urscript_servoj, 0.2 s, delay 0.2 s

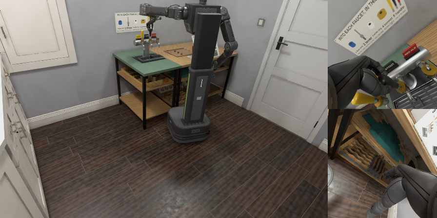R joints -40 13 0 83 1 -11 -2, 164 -299 660, -7 -19 -98, 99 13 -10, 81, tips 13 -10 103, 18 89 104, 3 90 105, -11 90 102, -24 88 86. L joints 92 64 -104 103 51 -66 77, 565 348 1087, 0 0 -100, -90 -44 0, 24, tips 13 -20 105, 21 -55 106, 5 -57 106, -9 -33 55, -18 -33 50. Torso joints 863. Base. Camera -1662 829 1515, 80 -25 -55, -27 -96 5
servoj([-0.6925, 0.2214, 0.0016, 1.4511, 0.0170, -0.1974, -0.0270]) # right
rq_move(0) # right
set_thumb([0.013, -0.010, 0.103]) # right
set_index([0.018, 0.089, 0.104]) # right
set_middle([0.003, 0.090, 0.105]) # right
set_ring([-0.011, 0.090, 0.102]) # right
set_little([-0.024, 0.088, 0.086]) # right
servoj([1.6108, 1.1149, -1.8102, 1.7980, 0.8964, -1.1493, 1.3453]) # left
rq_move(180) # left
set_thumb([0.013, -0.020, 0.105]) # left
set_index([0.021, -0.055, 0.106]) # left
set_middle([0.005, -0.057, 0.106]) # left
set_ring([-0.009, -0.033, 0.055]) # left
set_little([-0.018, -0.033, 0.050]) # left
set_torso([0.863])
set_base([0.000, 0.000, 0.0000])

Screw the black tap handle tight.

servoj([-0.6919, 0.2218, 0.0013, 1.4513, 0.0173, -0.1985, -0.0269]) # right
servoj([1.5797, 1.1964, -1.7688, 1.6187, 1.5329, -0.7444, 0.0456]) # left
rq_move(236) # left
set_thumb([0.015, -0.045, 0.096]) # left
set_index([0.018, -0.042, 0.102]) # left
set_middle([0.005, -0.047, 0.101]) # left
set_ring([-0.009, -0.033, 0.052]) # left
set_little([-0.017, -0.033, 0.048]) # left
set_base([0.000, 0.000, 0.0001])
